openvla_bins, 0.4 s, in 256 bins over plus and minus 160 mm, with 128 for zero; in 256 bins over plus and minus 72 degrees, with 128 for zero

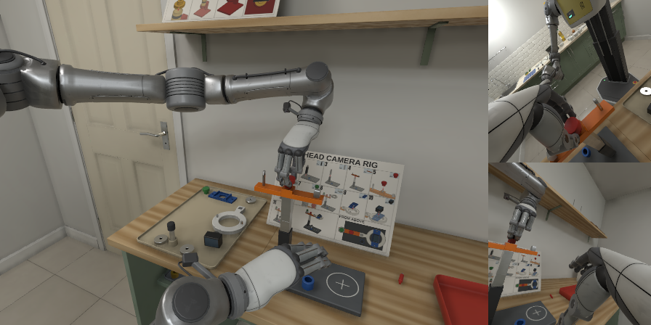R 94 209 538, 49 39 78, 75 -64 -16, 104, tips 9 -10 133, 25 112 135, 6 113 135, -11 113 131. L 119 40 718, 1 93 37, 57 -31 76, 27, tips 15 -28 134, 26 -72 136, 7 -71 135, -11 -46 61. Base. Camera 624, -1 -92 -38

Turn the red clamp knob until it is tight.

128 127 129 128 128 128 255 128 128 128 128 128 128 128 128 128 128 128 128 127 128 129 128 76 106 76 128 131 128 128 124 128 128 124 129 128 128 128 128 128 128
